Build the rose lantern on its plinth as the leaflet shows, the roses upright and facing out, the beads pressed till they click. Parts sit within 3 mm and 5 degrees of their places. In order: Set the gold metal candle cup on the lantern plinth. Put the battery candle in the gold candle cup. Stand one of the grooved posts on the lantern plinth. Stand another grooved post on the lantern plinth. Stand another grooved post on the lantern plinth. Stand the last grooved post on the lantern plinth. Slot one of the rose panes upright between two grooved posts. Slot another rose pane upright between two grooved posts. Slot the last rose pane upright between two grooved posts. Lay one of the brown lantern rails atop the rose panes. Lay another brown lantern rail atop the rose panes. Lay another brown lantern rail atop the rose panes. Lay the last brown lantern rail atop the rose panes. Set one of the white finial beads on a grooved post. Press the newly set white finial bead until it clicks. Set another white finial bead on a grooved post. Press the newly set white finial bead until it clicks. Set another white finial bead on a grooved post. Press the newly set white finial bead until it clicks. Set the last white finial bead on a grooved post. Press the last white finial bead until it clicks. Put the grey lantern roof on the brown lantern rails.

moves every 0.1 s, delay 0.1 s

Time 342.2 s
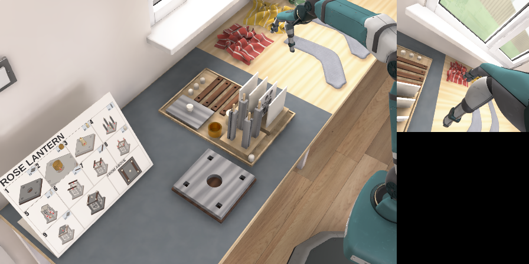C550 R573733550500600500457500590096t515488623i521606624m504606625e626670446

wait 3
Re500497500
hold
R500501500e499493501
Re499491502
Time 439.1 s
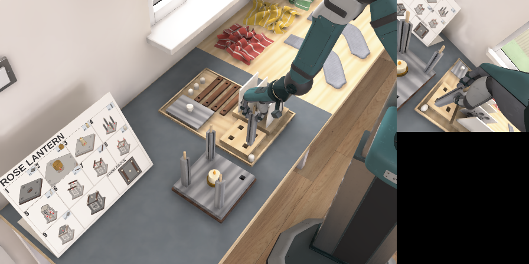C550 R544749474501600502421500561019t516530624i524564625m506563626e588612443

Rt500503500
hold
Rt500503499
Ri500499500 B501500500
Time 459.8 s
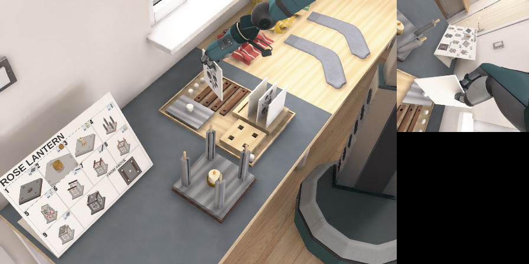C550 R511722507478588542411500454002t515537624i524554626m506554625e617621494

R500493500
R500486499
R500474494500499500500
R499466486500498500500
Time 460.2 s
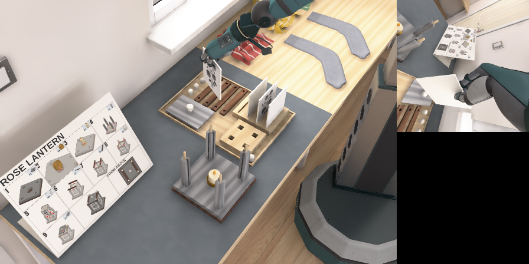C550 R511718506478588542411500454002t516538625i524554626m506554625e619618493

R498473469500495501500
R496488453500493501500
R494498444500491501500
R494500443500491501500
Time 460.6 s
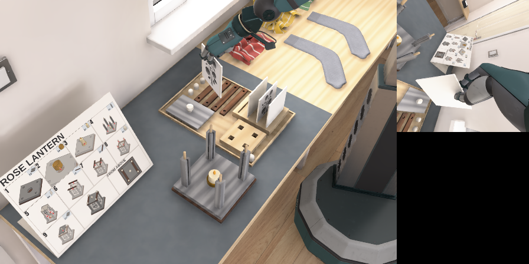C550 R510709492474588540415499447002t516538625i524554626m506554625e621615487

R495500443499491501500
R495499442499492501500
R495500441499491501500
R495501441499491501500
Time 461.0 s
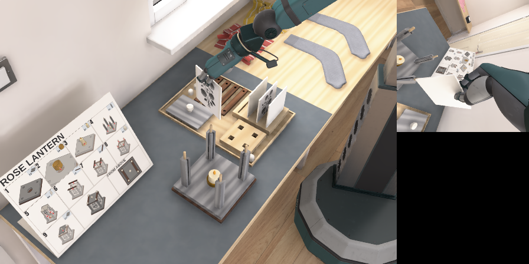C550 R507709468468588536422497437002t516538625i524554626m506554625e619618479

R495500442499492501500
R495499442499492501500
R495500442499492501500
R495502444499492501500
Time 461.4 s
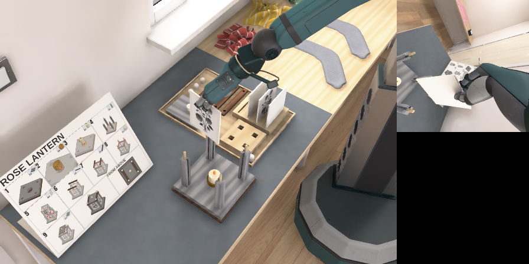C550 R505709444463587531431496428002t516538625i524554626m506554625e617623470

R497511455499494501500
R498521469500496501500
R500526484
R500523494
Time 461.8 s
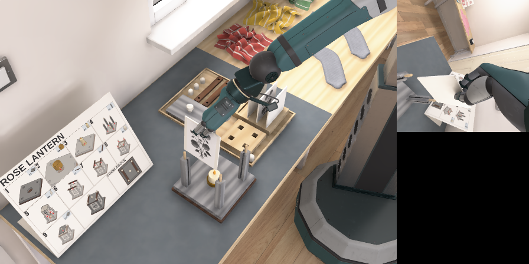C550 R503715428460587528436495423002t516538625i524554626m506554625e614630464

R501517499500500500500
R501510499
hold
R500501500
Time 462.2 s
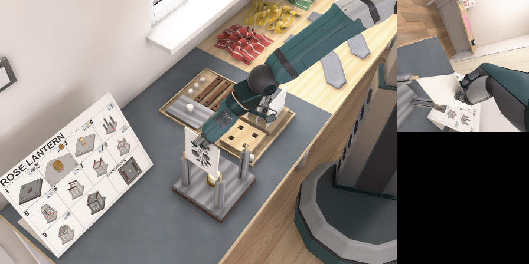C550 R503722427460587527437495423002t516538625i524554626m506554625e613632463

hold
hold
R501500500
R501500500501499500500
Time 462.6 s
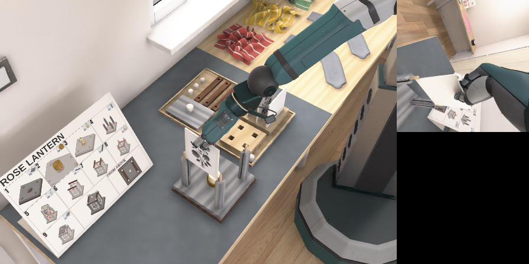C550 R503722427460587527437495423002t516538625i524554626m506554625e613632463

R501500499
R501500499501499500500t499503499i499497499
R501500499502498500500
hold
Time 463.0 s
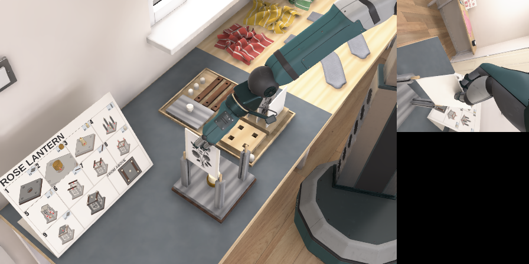C550 R504722427459587528438496422001t516538625i524554626m506554625e613632463

R501499499501499499500
R501500499501499499500
hold
hold
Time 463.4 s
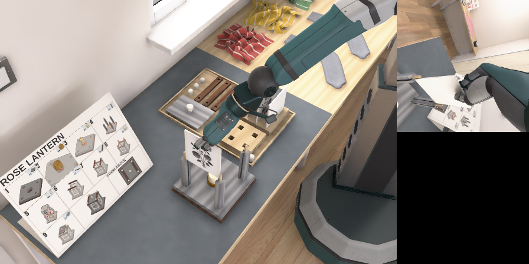C550 R504722427460587529439498421001t515537625i524553626m506554625e613633463

hold
R500499501
R499499501499501501500
R499499501498502501500
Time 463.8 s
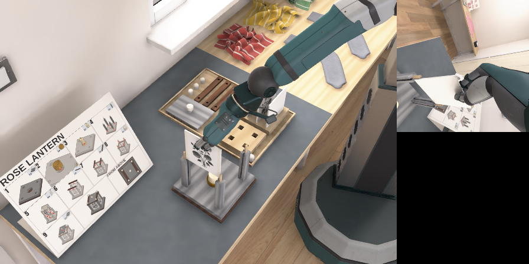C550 R504722427460587529439498421001t515537625i524553626m506554625e613633463

R499499501
R499499501499501500500
R500500501499501500500
R500500501499501500500
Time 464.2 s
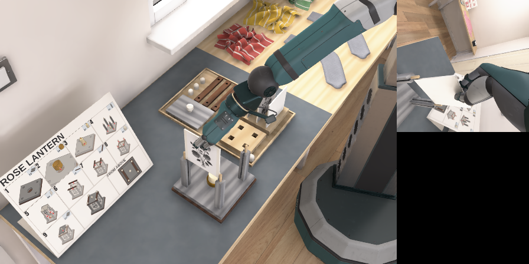C550 R503722427460587528438496422001t515537625i524553626m506554625e613633463

hold
hold
hold
R500500500499500501500
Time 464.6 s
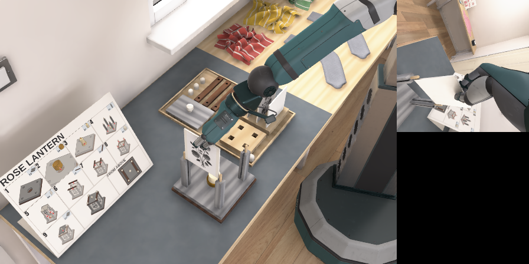C550 R503722427460587528437496422001t515537625i524553626m506554625e613633463

R501501500499501501500
R501503501
R500505501
R500506500
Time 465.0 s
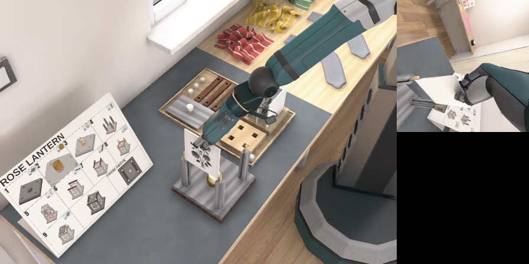C550 R503723428459587527437494423001t515537625i524553626m506554625e613633463

R500504499
R501502500
hold
R500500500
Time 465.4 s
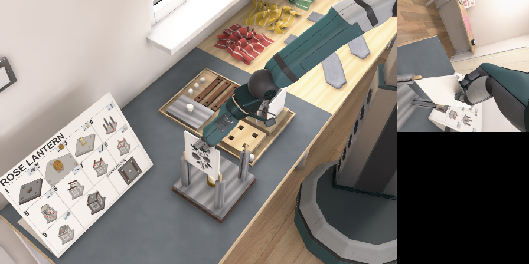C550 R504725428459587527437494423001t515537625i524553626m506554625e612633463

hold
hold
R500502500
R500506500
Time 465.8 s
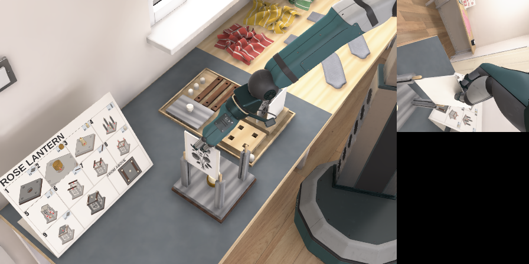C550 R503725428459587527437494423001t515537625i524553626m506554625e612634463

R500511500
R500515500
R501518500
R501521500t501504499i500499500
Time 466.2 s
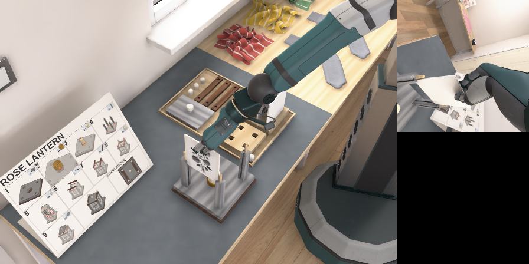C550 R503730428459587527437494423001t515537625i524553626m506554625e611637462

R500524500
R500525499
R500525500
R500525500
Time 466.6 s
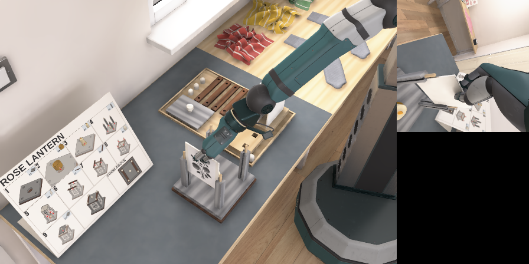C550 R503740427459587527437494423001t516538625i524554626m506554625e608644461

R500525500
R501525500
R501524500
R501522500
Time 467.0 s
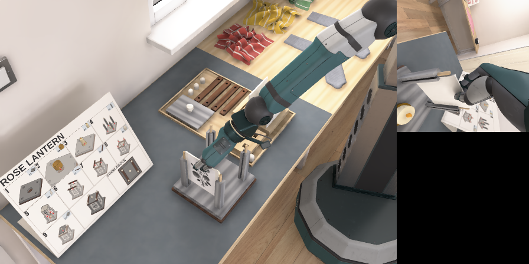C550 R503751428459587527437494423001t516538625i524554626m506554625e606651461

R500517499
R500512499
R500507500
R500505500
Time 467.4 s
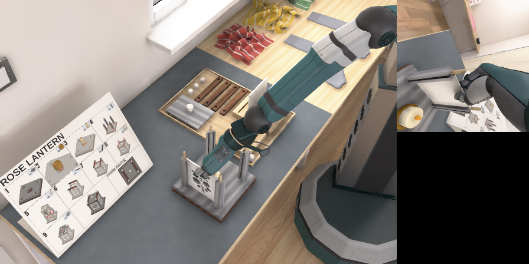C550 R503757427459587527437494423001t516538625i524554626m506554625e605655460

R500503500
hold
hold
Rt500502500m500499500
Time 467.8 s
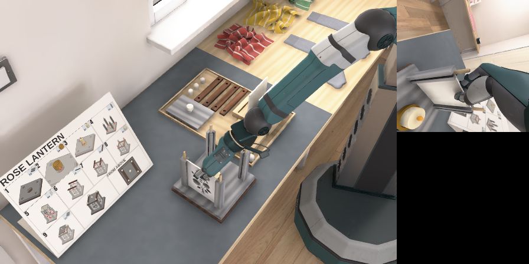C550 R503758427459587527437494423001t516538625i524553626m506554625e605656460

Rt501500500i500500501m500499500
Rt500498500i500502500m500502500
Rt500496500i501507501m500505500
Rt500494500i500510500m500507500
Rt500496500i500507500
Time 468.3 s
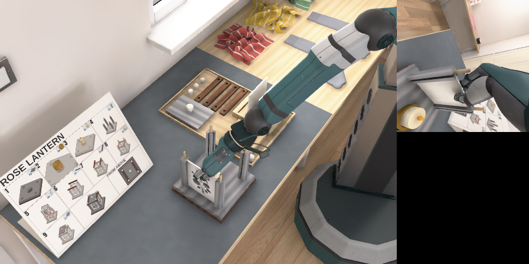C550 R503758427459587527437494423011t516534625i525560627m506559625e605656460

Ri499502499
hold
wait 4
R500493500
R501486502499501500500t499499500i500501500m500501500
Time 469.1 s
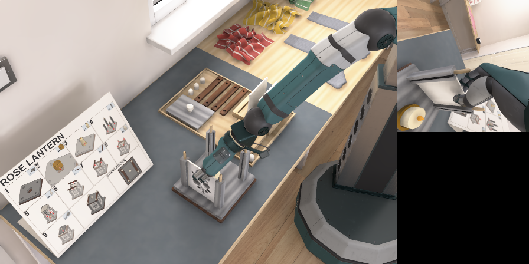C550 R503758427459587527437494423015t516532625i524561626m507562625e605655460

R505475509498503499500
R509469518496506498500
R514474529493510496500
R518486537491514495500
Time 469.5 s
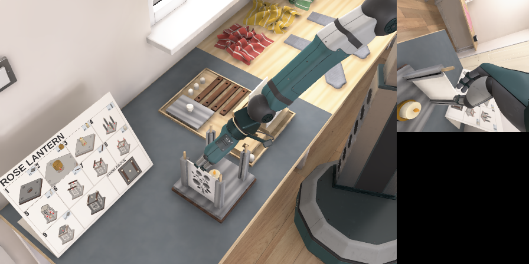C550 R507747434464590525430492429016t515531625i524562626m507563625e607643464

R520495542491516494500
R520498542491516495500
R520499542491516495500
R520500542491516496500
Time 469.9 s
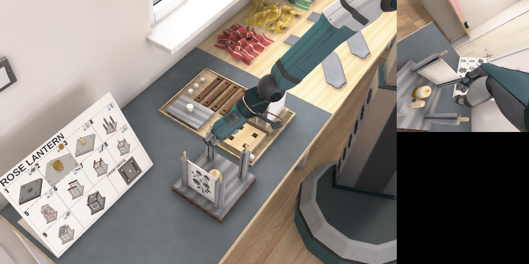C550 R516746451475595519415489448016t515531625i524562626m507563625e610633472

R520500541491516496500
R519500541491516496500
R519499541491516496500
R519500541491516496500
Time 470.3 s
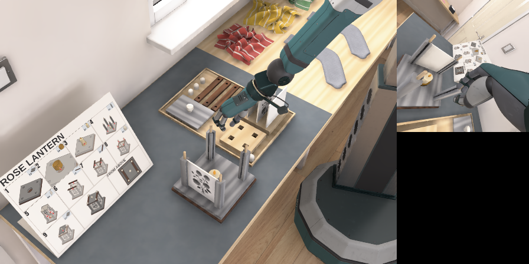C550 R524746467484598511405488471016t515531625i524562626m507563625e612627479

R519500540491517497500
R519500539492517497500
R519500539492516497500
R519500539492516498500
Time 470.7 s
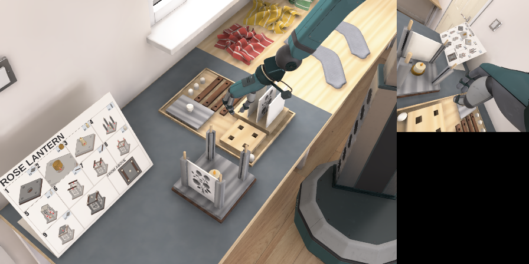C550 R532746483490599502401490496016t515531625i524562626m507563625e615623487

R519500539492517498500
R519500538492517498500
R519500538492517499500
R519500537492517499500
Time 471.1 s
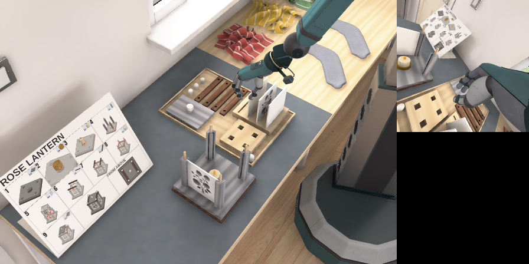C550 R540746498491599492403493522016t515531625i524562626m507563625e618620495

R519500537492517499500
R519501537493517499500
R518502537493517500500
R518504535493517500500
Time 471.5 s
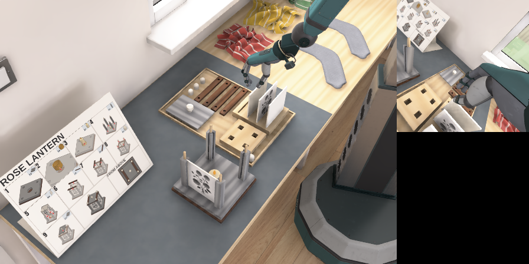C550 R547746512489598483411498546016t515531625i524562626m507563625e620618502

R516511530494514500500
R513518524495511500500
R508519516497507500500
R503516508
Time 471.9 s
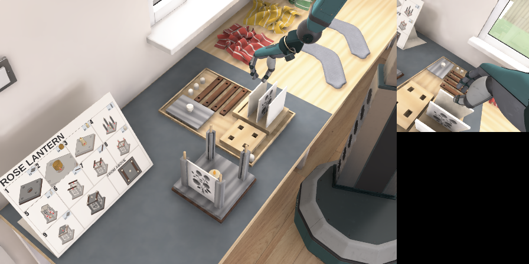C550 R552752521486596478420502560016t515531625i524562626m507563625e619621508

R501509503
hold
hold
hold
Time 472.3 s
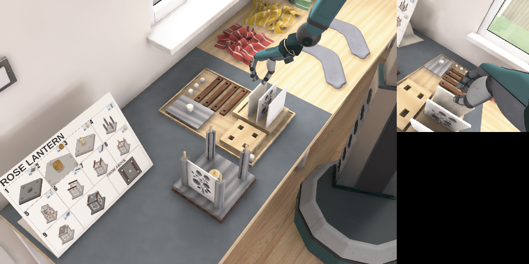C550 R553754522485596478420502561016t515531625i524562626m507563625e618623509

R500503500
R500507500
R500512500
R500516500
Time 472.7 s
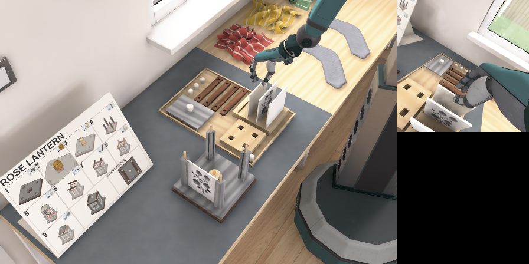C550 R553757522486597478420502561016t515531625i524562626m507563625e617625509

R500517500500500500500
R500515500t500506500i500494500m500495500
R501511500
R500508500t500507500i500493500m500495500
